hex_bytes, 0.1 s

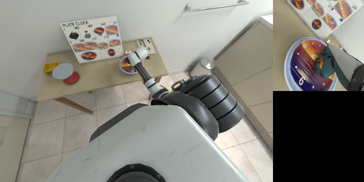R -39 620 539, -1 100 0, -50 0 86, 8, tips 17 30 106, 18 62 108, 7 43 70, -10 40 62, -21 39 56. Base. Head -35 65. Camera 1505, 0 91 42, 100 0 0

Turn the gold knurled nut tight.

7FE7FC8048077F7919FFF8008008008008008008008007EA8017FF7F07FE8017F2800800800800800
